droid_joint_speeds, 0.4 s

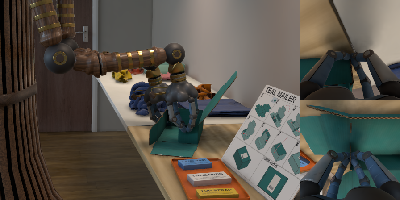R joints 17 13 -38 88 4 -87 -20, 664 -109 867, 21 0 -98, 73 66 16, 6, tips 0 -13 177, 13 2 178, 1 13 178, -12 -1 177. L joints 3 -4 -20 97 -10 -80 -31, 562 135 815, 26 9 -96, -66 74 -11, 10, tips 0 10 173, 11 -1 173, 1 -19 173, -13 2 173. Torso joints 576. Base. Camera 737 -1822 1323, -12 97 -20, 99 13 3

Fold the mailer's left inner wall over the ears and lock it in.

[0.11, 0.00, -0.12, 0.10, 0.02, -0.08, 0.02, 0.95, 0.000, -0.003, 0.000, 0.004, 0.001, 0.000, 0.001, 0.005, 0.000, -0.005, 0.000, 0.000, 0.00, -0.01, 0.00, 0.01, 0.00, 0.00, 0.00, 1.00, 0.000, 0.000, 0.000, 0.000, 0.000, 0.000, 0.000, 0.000, 0.000, 0.000, 0.000, 0.000, 0.002, 0.000, 0.000, 0.000]
